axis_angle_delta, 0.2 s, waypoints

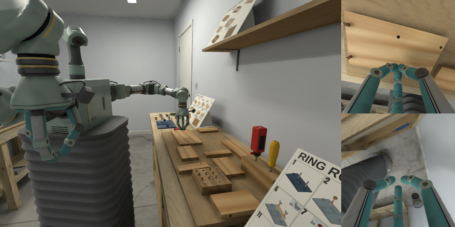R 248 -421 315, 1 0 -100, -59 -81 -1, 16, tips 0 -16 147, 14 8 146, -14 8 146. L 468 405 103, 2 0 -100, 88 -47 2, 0, tips 0 8 147, 7 -3 147, -6 -4 147. Base. Camera 513 -696 462, -11 97 -22, 99 11 -1

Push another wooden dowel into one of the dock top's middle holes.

right position: 0.1 0.1 0.0; rotation: -0.74 0.66 -0.11 0.2; gripper: 1.6; thumb: 0.0 0.0 0.0; index: 0.0 0.0 0.0; middle: 0.0 0.0 0.0
left position: 0.1 0.1 -0.2; rotation: -0.73 0.67 -0.14 0.1; gripper: 0.0; thumb: 0.0 -0.4 -0.2; index: -0.7 0.3 -0.3; middle: 0.5 0.4 -0.3
base: -1.0 -0.1 -2.8
